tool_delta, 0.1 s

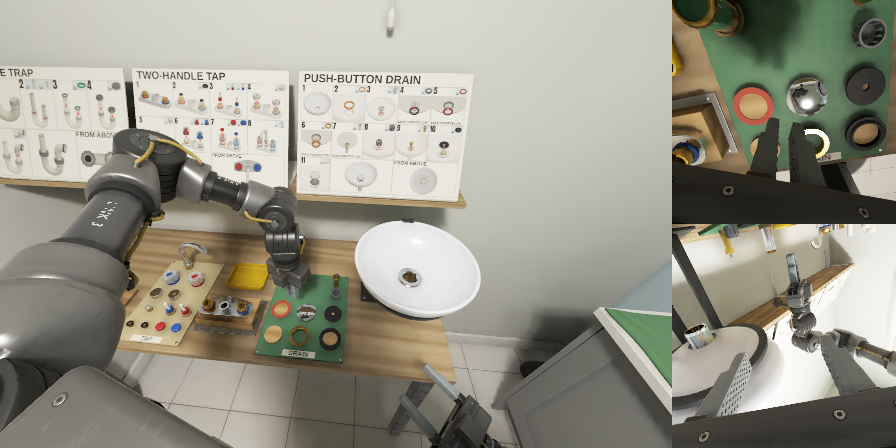R 162 562 176, -67 -16 73, -74 0 -68, 70. L -123 602 423, 0 100 -1, 86 0 -50, 12. Base. Head 21 40. Camera 1473, 0 64 77, 100 0 0

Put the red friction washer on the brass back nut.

R501500500 L490470533500501502500 E500500
